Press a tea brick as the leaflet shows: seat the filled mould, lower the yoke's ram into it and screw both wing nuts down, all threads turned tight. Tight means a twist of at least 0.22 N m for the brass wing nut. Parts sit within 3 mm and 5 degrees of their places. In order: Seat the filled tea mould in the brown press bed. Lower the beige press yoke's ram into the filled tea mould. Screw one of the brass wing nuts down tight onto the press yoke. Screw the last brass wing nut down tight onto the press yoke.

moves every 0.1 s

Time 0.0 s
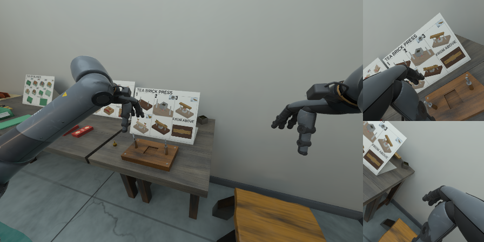C530 R578553321500600500519500598096t517487622i529606624m506607625r482607621e627553239 L451562358500600501482501402096t517513622i529394623m506393625r482393621e387566287 E510530

hold
R500499500 L500499500
R500496500e500496500 L500496500e500496500
R500491500e500491500 L500491500e500491500
R500487500e500487499 L500487500e500486499
R500484499e500483499 L500484499e500483500
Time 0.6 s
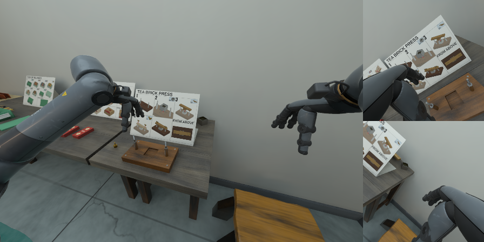C530 R578553321500600500519500598096t517487622i529606624m506607625r482607621e627553239 L451562358500600501482501402096t517513622i529394623m506393625r482393621e387566287 E510530

R500480499e500481500 L500480499e500482501
R500476500e499481503 L500476500e502480502
R500477500e500481503 L500477500e501480501
R500479500e500479500 L500479500e500479500
R500481500e500479499 L500481500e500480499
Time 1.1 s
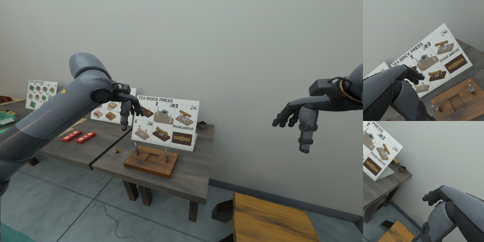C530 R578552321500600500519500598096t517487622i529606624m506607625r482607621e627552240 L451560358500600501482501402096t517513622i529394623m506393625r482393621e387565287 E510530

R500479500e500479500 L500479500e500479500
R500479500e500479500 L500479500e500478500
R500479500e500479500 L500479500e500479500
R500479500e500479500 L500479500e500479500
R500478500e500478500 L500478500e500479500
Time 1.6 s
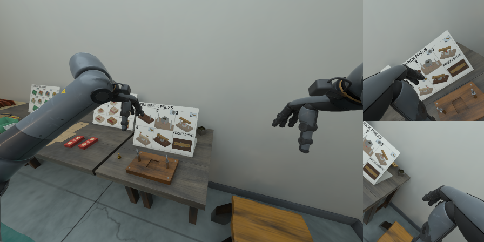C530 R578552321500600500519500598096t517487622i529606624m506607625r482607621e627553240 L451560358500600501482501402096t517513622i529394623m506393625r482393621e387565288 E510530

R500478500e500478500 L500478500e500478500
R500478500e500478500 L500478500e500478500
R500479499e500479499 L500479500e500479499
R500479499e500479499 L500479499e500479499
R500478500e500478500 L500478499e500478500
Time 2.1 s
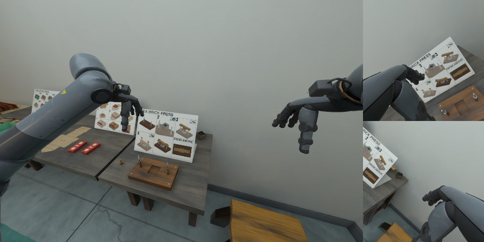C530 R578552321500600500519500598096t517487622i529606624m506607625r482607621e627553240 L451561358500600501482501402096t517513622i529394623m506393625r482393621e387565287 E510530

R499478500e500478501 L500478500e500478500
R500478500e500478500 L500478500e500478500
R500478500e500478500 L500478500e500478500
R500477500e500478500 L500478500e500478500
R500480500e500480500 L500480500e500480500
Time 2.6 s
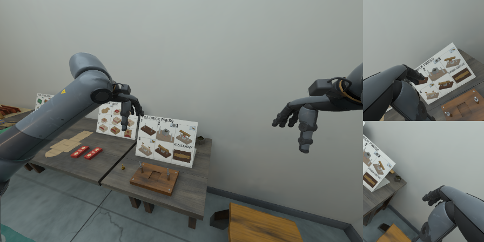C530 R578552321500600500519500598096t517487622i529606624m506607625r482607621e627552240 L451560358500600501482501402096t517513622i529394623m506393625r482393621e387565288 E510530

R500482500e500481499 L500481500e500481500
R500483500e500482499 L500483500e500482500
R500483500e500483500 L500483500e500483500
R500483500e500483500 L500483500e500483500
R500482500e500483500 L500482500e500483500
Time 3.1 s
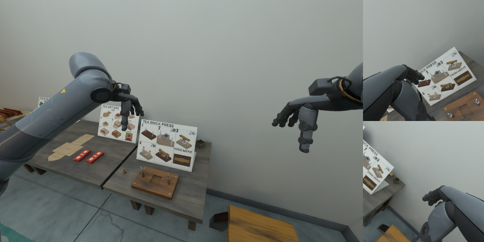C530 R578552321500600500519500598096t517487622i529606624m506607625r482607621e627552240 L451560358500600501482501402096t517513622i529394623m506393625r482393621e387565288 E510530

R500484499e500484500 L500484499e500484500
R500482500e500483500 L500482499e501482500
R500482500e500481500 L500482500e500481499
R500485500e501481497 L500485500e499482498
R500489500e501485497 L500489500e499486498
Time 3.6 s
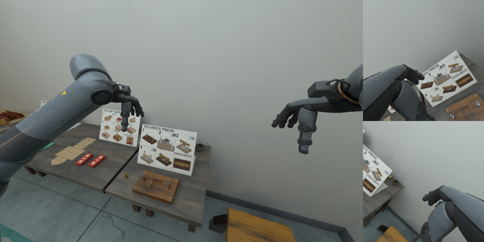C530 R578553321500600500519500598096t517487622i529606624m506607625r482607621e627553239 L451562358500600501482501402096t517513622i529394623m506393625r482393621e387566287 E510530

R500493499e500492499 L500493500e499492499
R500497500e500499501
Re500500501
hold
hold
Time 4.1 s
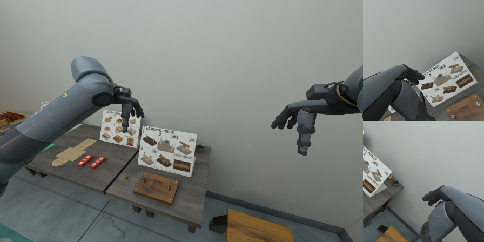C530 R578554321500600500519500598096t517487622i529606623m506607625r482607621e627553239 L451562358500600501482501402096t517513622i529394623m506393625r482393621e387566287 E510530

hold
B500500501
B503500507
B508500520
L499500501 B513500535
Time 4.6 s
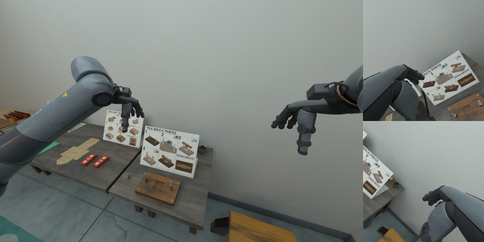C530 R578553322499600501519499598096t517487622i529606624m506607625r482607621e626553238 L451562358500600501482501402096t517513622i529394623m506393625r482393621e387566289 E510530

R498501504 B517501549
L497502503 B521501559
R497500502 B525502566
L498500500 B527502570
B528502572
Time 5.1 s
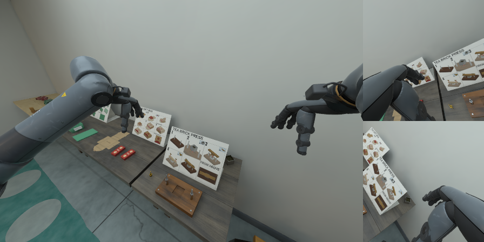C530 R578554322500600500519500598096t517487622i529606623m506607625r482607621e627553240 L450562358500600501482501402096t517513622i529394623m506393625r482393621e386566286 E510530

B527502571
B526502568
B524502562
B521501553
B516501542
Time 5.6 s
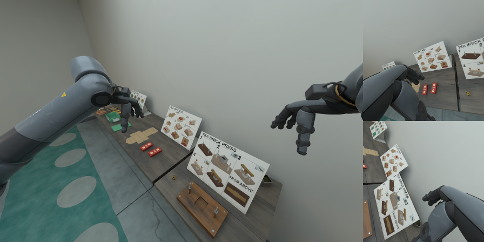C530 R578554321500600500519500598096t517487622i529606623m506607625r482607621e627553236 L450563358500600501482501402096t517513622i529394623m506393625r482393621e388566286 E510530

B511501530
L502498497 B506500517
R502499496 L503498498 B506500504
B515500499
B529500499
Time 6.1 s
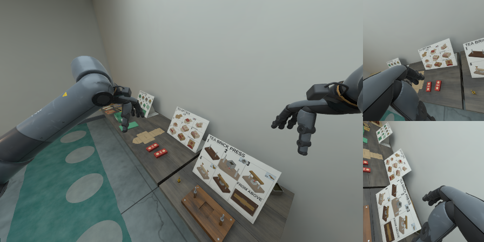C529 R578553322500600501519499598096t517487622i529606623m506607625r482607621e627553241 L451562359500600501482501402096t517513622i529394623m506393625r482393621e387566289 E510530

B541500499
B547500499
B546500499
B538500500
B523500500
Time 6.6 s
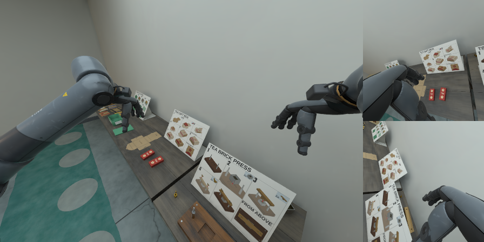C530 R578554321500600499519501598096t517487622i529606623m506607625r482607621e626553236 L451563358500600500482500402096t517513622i529394623m506393625r482393621e386565284 E510530

B510500503
B510500516
B520501535
R498500504 L497501503 B530502550
B532502550
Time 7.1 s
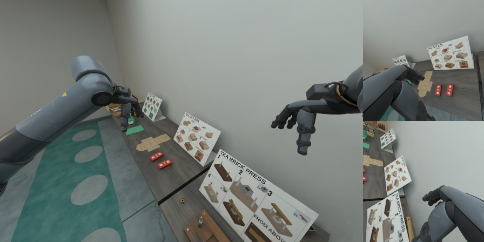C529 R578553322500600501519499598096t517487622i529606623m506607625r482607621e627553237 L450561359500600502482502402096t517513622i529394623m506393625r482393621e387566289 E510530

B527501538
B516501519
L501494488
R502495481 L502493482
hold
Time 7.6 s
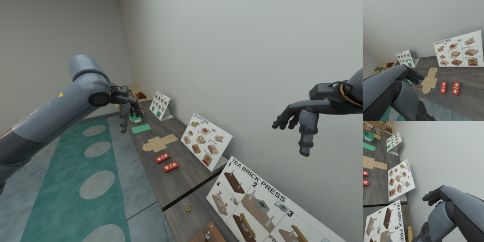C530 R578553320500600500519500598096t517487622i529606623m506607625r482607621e626553237 L450562357500600501482501402096t517513622i529394623m506393625r482393621e385565285 E510530

hold
hold
hold
hold
hold
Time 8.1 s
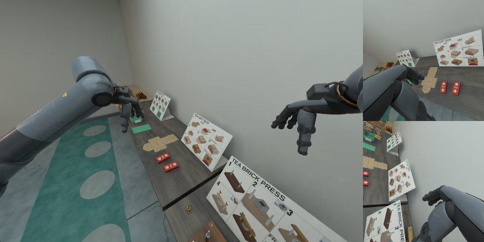C530 R578554321500600499519501598096t517487622i529606623m506607625r482607621e627553237 L451563358500600500482500402096t517513622i529394623m506393625r482393621e387565284 E510530

hold
B500500500
E491505
E468518
L500502504 E436537
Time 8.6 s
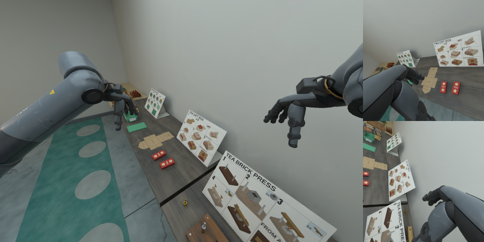C532 R571553327500600500511500599096t517487622i529606623m506607625r482607621e626552248 L441562354500600501490501401096t517513622i529394623m506393625r482393621e383565278 E506532

E403556
E379570
E366577
E368576
E383567
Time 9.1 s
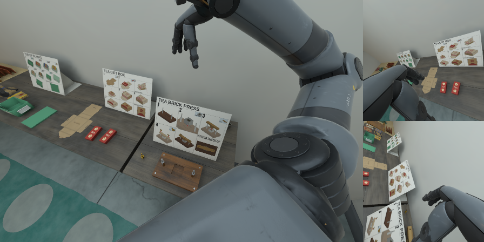C554 R495545353500600500448500585096t517487622i529606623m506607625r482607621e586544325 L376553295499600501553501415096t517513622i529394623m506393625r482393621e376557199 E468554

E411551
E446531
hold
hold
R500500500
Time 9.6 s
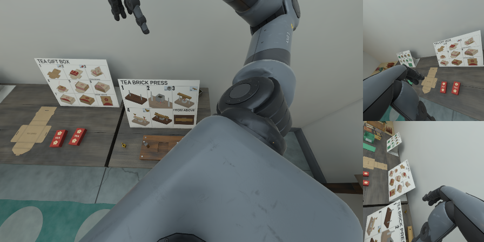C562 R466542350500600500429500570096t517487622i529606623m506607625r482607621e561542345 L364551265499600500572501431096t517513622i529394623m506393625r482393621e388554172 E454562

hold
hold
hold
R503504503500497500500t500502501i500498501m500497500r500497500
R507510508500494500500t500508502i499492501m500492500r501492500
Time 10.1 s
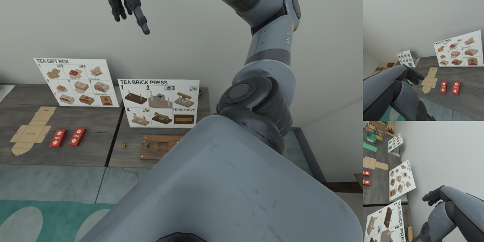C562 R466544352500600500426500568096t517488622i529605624m506605625r482605621e562542345 L364551264499600500572501431096t517513622i529394623m506393625r482393621e388554172 E454562

R512519515499490500500t500507501m500499500r500495500
R517528520499486500500t500511502i500494501m500495500r501494500e519535490 Le500500499
R521534524499485501500t500502500i500499500m500498500r500498500
R524537526499487501500t500503500i500497500m500495500r500495500
R525539524499490500500m500495500
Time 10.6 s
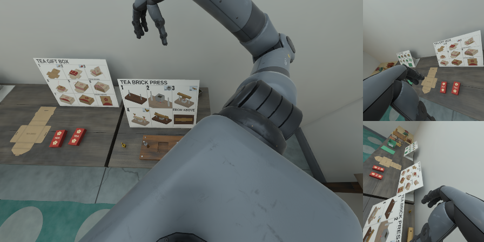C562 R477561363498600498412500548083t517498624i528596625m506599625r483597621e571562339 L364551264499600500572501431096t517513622i529394623m506393625r482393621e388554171 E454562

R525539522499493500500t500505500i500498500m500498500
R525539520499495500500t500516501i499492501m500495500
R525539520499497500500t500502500i500499500m500499500
R526540519498499500500t500496500i500501500m500499500
R526541518498501501500t500491499
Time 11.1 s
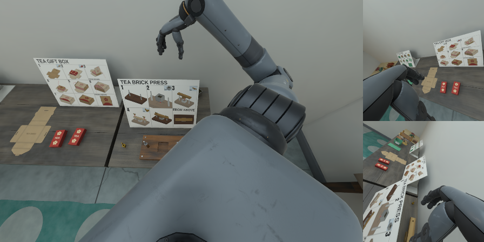C562 R491583375497600494409500542076t517502624i528594625m506595625r483595621e579579327 L364551264499600500572501431096t517513622i529394623m506393625r482393621e388554172 E454562

R526541517498503501500
R526540516498504501500
R526541515497505501500
R526542515497507501500
R525542515497508501500
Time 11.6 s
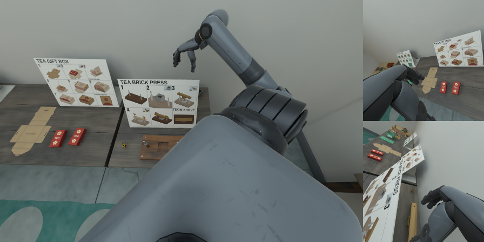C562 R506606383494599489414500551080t517499624i528594625m506595625r483595621e584589314 L364551264499600500572501431096t517513622i529394623m506393625r482393621e388554172 E454562

R525543514497508502500
R525544514497508502500
R524544514497509502500
R522543514497509502500
R521544514498508502500
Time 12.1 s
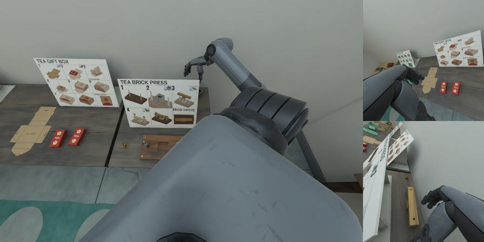C562 R519631391487598484423500564080t517499624i528594625m506595625r483595621e584596305 L364551264499600500572501431096t517513622i529394623m506393625r482393621e388554172 E454562

R520545515498508502500
R518545515498507502500
R514541512498506502500
R510536509498505501500
R505528506499503501500
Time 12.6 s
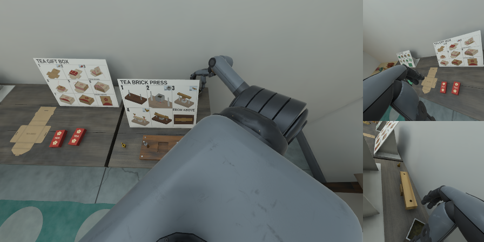C562 R526653397482597482431501572080t517499624i528594625m506595625r483595621e579601304 L364551264499600500572501431096t517513622i529394623m506393625r482393621e388554171 E454562

R502520503
R501510500
hold
hold
hold
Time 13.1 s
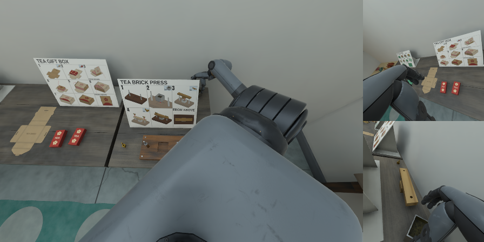C562 R527657398481597482431500573080t517499624i528594625m506595625r483595621e577602305 L364551264499600500572501431096t517513622i529394623m506393625r482393621e388554172 E454562

R500508501t500503500i500499500m500497500r500497500
R500516502500501500500t500505500i500497500m500495500r500495500
R500522502t500505500m500495500
R501524502t500505500i500497500m500495500r500495500
R501522501t500505500i500497500m500495500r500495500
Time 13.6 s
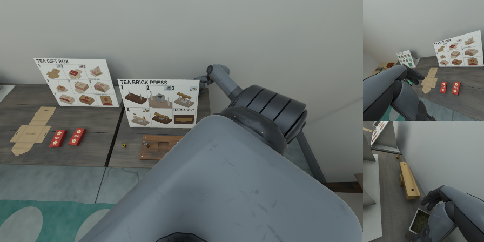C562 R527666398481597482432500573070t517504624i528591625m506590625r484590621e574604306 L364551264499600500572501431096t517513622i529394623m506393625r482393621e388554172 E454562

R500517500t500505500i500497500m500495500r500495500
R500509499t500505500i500497500m500495500r500495500
R500502500t500505500i500497500m500495500r500495500
Rt499500500i500497500m500495500r500495500
Rt500499500i500497500m500495500r500495500
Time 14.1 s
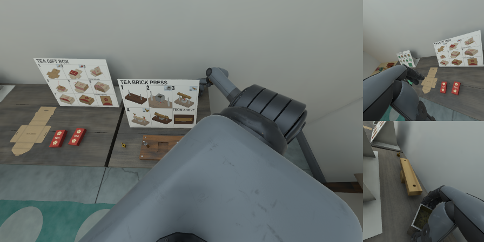C562 R527671398481597482432500573058t517509624i527586625m506581625r484581621e573605306 L364551264499600500572501431096t517513622i529394623m506393625r482393621e388554172 E454562

Ri500496500m500495500r500495500
Rm500495500r500495500
Ri500496500m500500499r500495500
Ri500496500m500501500r500495500
Ri500496500r500501500
Ri500495499
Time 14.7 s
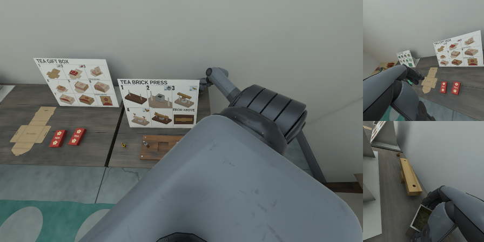C562 R527671398481597482432500573057t517507624i527580625m506579625r485576621e573605306 L364551264499600500572501431096t517513622i529394623m506393625r482393621e388554172 E454562

Ri500495500
R500499500i500495500
R500496500t500506500i500498500m500498500r500499500
R501491499t500515499i500494499m500496499r500498500
R502484496500496500500t501523498i499491498m500494499r500497499
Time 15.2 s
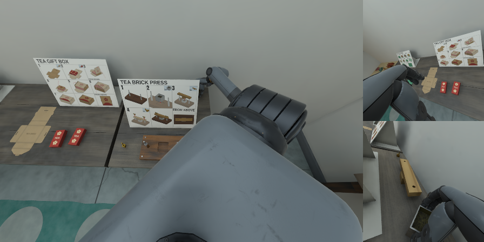C562 R527669398481597482432500573053t517509624i526577625m506578625r485578621e574605305 L364551264499600500572501431096t517513622i529394623m506393625r482393621e388554171 E454562

R505478492500492500500t501522498i499489498r500496499
R510473483500488500500t502523497i499486498m500492499
R515472474500484500500
R518473467500482500500
R519473465500481500500
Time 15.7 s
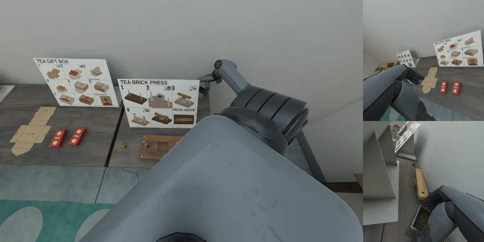C562 R533656387486597479416500554051t517510624i526577625m506577625r485578621e583599301 L364551264499600500572501431096t517513622i529394623m506393625r482393621e388554171 E454562

R518474464499481500500
R517476462499481500500
R516476461499481500500
R515476461499482500500
R513476460499481500500
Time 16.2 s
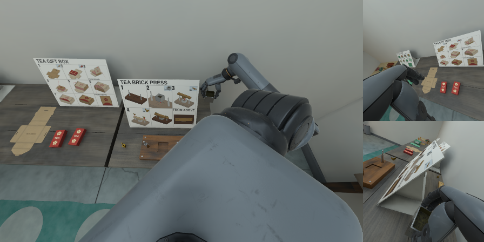C562 R543642366495597476402500522051t517510624i526577625m506577625r485577621e594592291 L364551264499600500572501431096t517513622i529394623m506393625r482393621e388554171 E454562

R509477458499481500500
R501478458499481500500
R494479458499481500500
R483483461499482500500
R473488465499482500500
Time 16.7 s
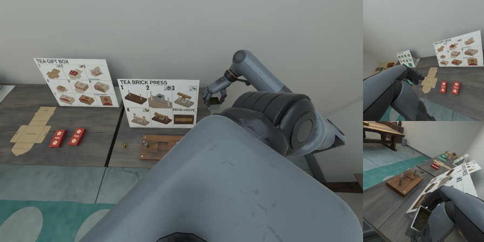C562 R542631344504597476401500486051t517510624i526577625m506577625r485577621e599586282 L364551264499600500572501431096t517513622i529394623m506393625r482393621e388554172 E454562

R465495470499481500500
R460500475499481500500
R459504479499482500500
R459506481499482501500
R460508482500482501500
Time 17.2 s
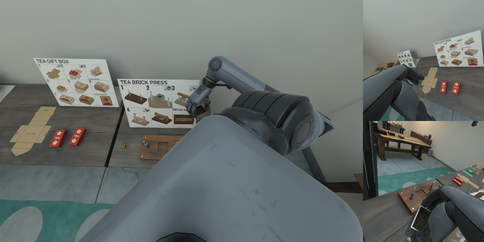C562 R521632331513596477412500452051t517510624i526577625m506577625r485577621e596587293 L364551264499600500572501431096t517513622i529394623m506393625r482393621e388554171 E454562

R461510482500482501500
R462511481500482501500
R463512481500482501500
R464512481500482501500
R466513480500482500500t503523497r500497500
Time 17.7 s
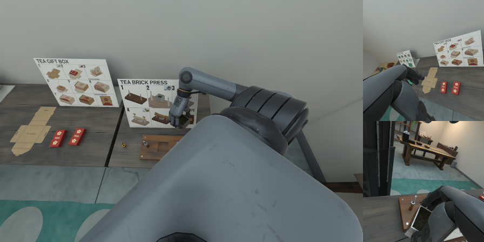C562 R500639321520596483434500425051t517510624i526577625m506577625r485577621e583593311 L364551264499600500572501431096t517513622i529394623m506393625r482393621e388554171 E454562

R468513478500482501500
R469514478500482501500
R471514477500482501500
R473514477500482501500
R474515476500482501500
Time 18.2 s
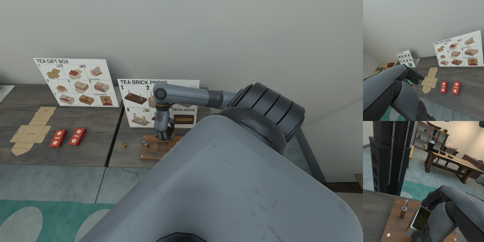C562 R484648309525596491465500406051t518510624i526577625m506577625r485577621e563601321 L364551264499600500572501431096t517513622i529394623m506393625r482393621e388554172 E454562

R476516475500482501500
R480516476500483501500
R484515479500485501500
R490515487500490500500
R496513494500495500500
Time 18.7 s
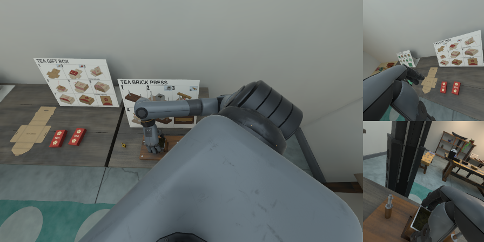C562 R474657298527596498493500400051t518510624i526577625m506577625r485577621e547607322 L364551264499600500572501431096t517513622i529394623m506393625r482393621e388554172 E454562

R500507498500498501500
hold
hold
hold
hold
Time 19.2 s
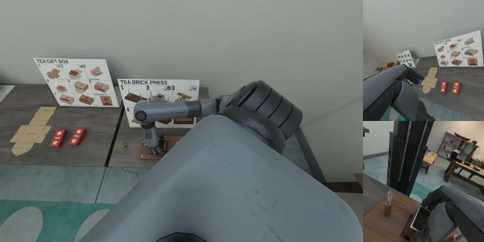C562 R473659298526597499495500400051t518510624i526577625m506577625r485577621e546607322 L364551264499600500572501431096t517513622i529394623m506393625r482393621e388554172 E454562

R501499501502499499500
R503500501504499498500
R504500501504499498500e500501498
R505500501504499498500e500501499
R504501501504499498500e500498503
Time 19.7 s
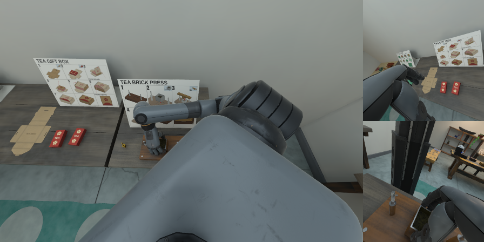C562 R475660299529595506497507400051t518510624i526577625m506577625r485577621e546607322 L364551264499600500572501431096t517513622i529394623m506393625r482393621e388554172 E454562

R503502501503499498500e499495507
R502503500e499494508
R500503500e499495506
R500503500e499497503
R500504500t501523497
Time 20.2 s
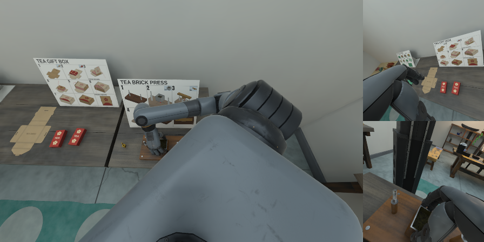C562 R476662299531595507498508400051t518510624i526577625m506577625r485577621e545605325 L364551264499600500572501431096t517513622i529394623m506393625r482393621e388554171 E454562

R500505499
R500504499
R500499500
hold
hold
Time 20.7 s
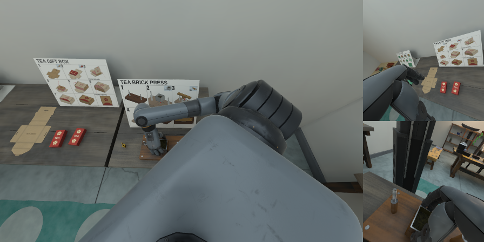C562 R476662299531595508498509400051t518510624i526577625m506577625r485577621e545605325 L364551264499600500572501431096t517513622i529394623m506393625r482393621e388554171 E454562

hold
hold
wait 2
R500500500500500499500
R500499501500500497500
R499498502500500495500
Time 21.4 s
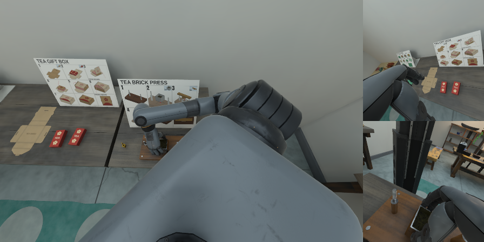C562 R476662299533594508498509400051t518510624i526577625m506577625r485577621e544605325 L364551264499600500572501431096t517513622i529394623m506393625r482393621e388554172 E454562

R499498502500500495500
R499498502500501495500
R500498501500501496500e493496505
R500497500500500498500e495493508
R500496501e497493508
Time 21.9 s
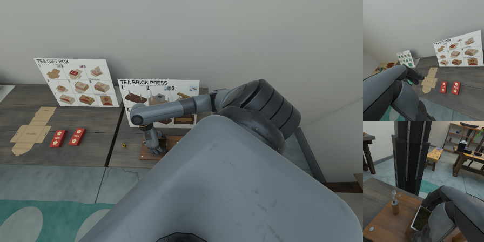C562 R476661300540591507498509400051t517510624i526577625m506577625r485577621e541603327 L364551264499600500572501431096t517513622i529394623m506393625r482393621e388554171 E454562

R500496500e499495506
hold
hold
R500499500499500500500
R500499499498500504500
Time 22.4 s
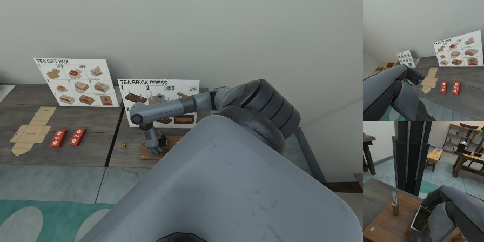C562 R476660300539592506498508400051t517510624i526577625m506577625r485577621e540602328 L364551264499600500572501431096t517513622i529394623m506393625r482393621e388554172 E454562

R501499498496499508500
R502499497496499510500
R502500497496499511500
R501500497495499511500
R501499498496499509500
